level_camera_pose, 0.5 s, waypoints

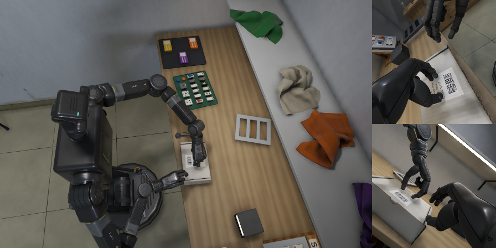R 22 1306 377, 62 74 26, 68 -67 30, 31, tips 15 24 124, 24 70 126, 6 70 125, -10 41 66, -21 39 60. L 97 1340 486, 0 100 0, -18 0 98, 37, tips 15 -21 125, 24 -73 125, 6 -73 125, -10 -40 66, -21 -39 59. Base. Camera 2234, 3 88 47, 100 -3 0
R506827344562574526568433530031t500500500i500500500m500500500r500500500l500500500 L524835371500600500482500598037t500500500i500500500m500500500r500500500l500500500 B500500500

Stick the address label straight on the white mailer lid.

R505826344562574526568433530031r500500499 L515837371500600500482500598037m500501500
